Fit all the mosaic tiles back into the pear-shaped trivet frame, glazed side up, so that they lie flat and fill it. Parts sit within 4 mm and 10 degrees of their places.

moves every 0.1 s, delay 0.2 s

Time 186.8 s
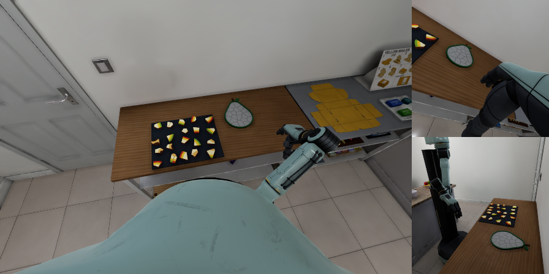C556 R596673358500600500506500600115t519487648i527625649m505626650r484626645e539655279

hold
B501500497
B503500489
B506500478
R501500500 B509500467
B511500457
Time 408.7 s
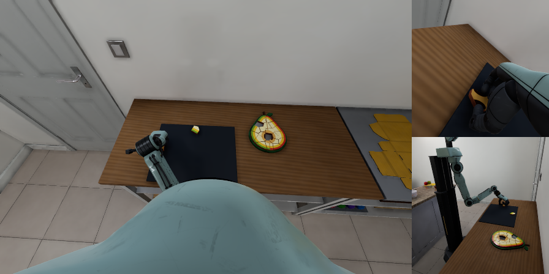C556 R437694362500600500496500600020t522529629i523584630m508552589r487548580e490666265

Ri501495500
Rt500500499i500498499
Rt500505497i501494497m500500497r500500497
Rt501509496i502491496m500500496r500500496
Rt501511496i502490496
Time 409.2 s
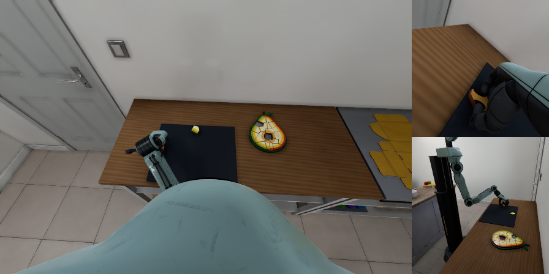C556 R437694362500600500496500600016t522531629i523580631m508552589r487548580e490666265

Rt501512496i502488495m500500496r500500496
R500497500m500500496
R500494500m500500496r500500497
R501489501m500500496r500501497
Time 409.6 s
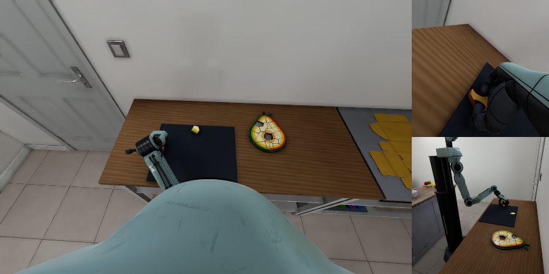C556 R437694362500600500496500600016t522531629i523580631m508552584r487548575e490666265

R504485501500499500500
R512484502500497500500m500500496r500501497
R522486503499495500500
R536491504499492500500m500501497r500501497
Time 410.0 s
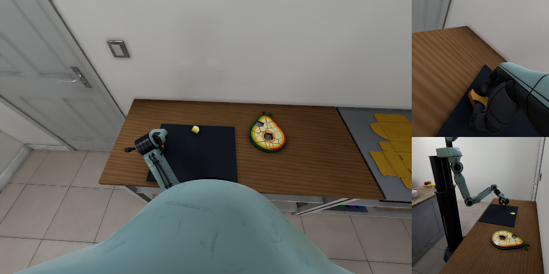C556 R439688362500600501494499600016t522531629i523580630m508553580r487549571e490665267

R546496505500489500500
R551498506500488500500
R552497506500488500500m500501499r500502499
R552496507500488500500
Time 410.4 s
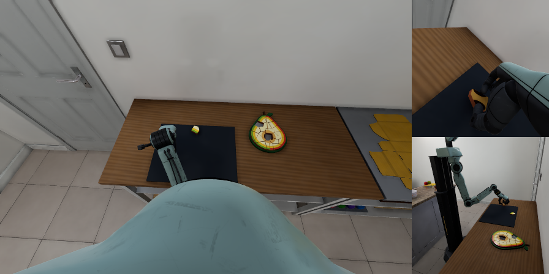C556 R455685364500600500481500598016t522531629i523580630m508553576r487550568e496666264

R552497507500488499500
R553496507500487499500
R555495507500487499500
R557494508500487500500
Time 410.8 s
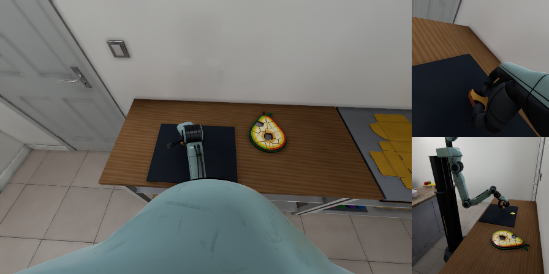C556 R481683368500600500460500592017t522531629i523580630m508554575r487552567e501666266

R559494508500486500500
R562494508500485499500
R562493508499485499500
R562493508499485499500
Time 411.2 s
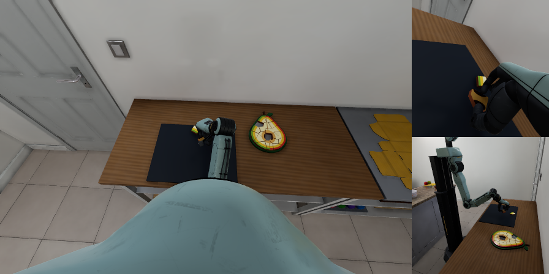C556 R508681371499600501441499581017t522531629i523580630m508554575r487552567e509664276

R563493508500485499500
R563493508500486499500
R562494508500486499500
R561494508500485499500
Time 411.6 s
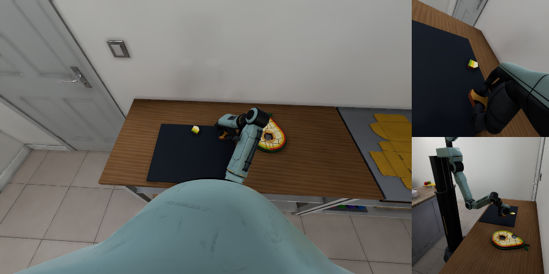C556 R532678375499600501426499567017t522531629i523580630m508554575r487552567e524656290

R558494508499486499500
R554495507499488499500
R547497506500489499500
R540497505500490499500
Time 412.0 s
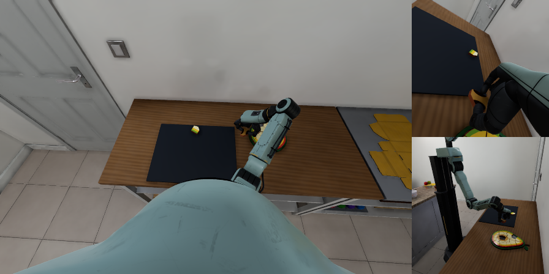C556 R558676378499600500413500550017t522531629i523580630m508554575r487552567e541643302

R536497505500491499500
R534498505500492499500
R531499504500493499500
R527499504500494499500
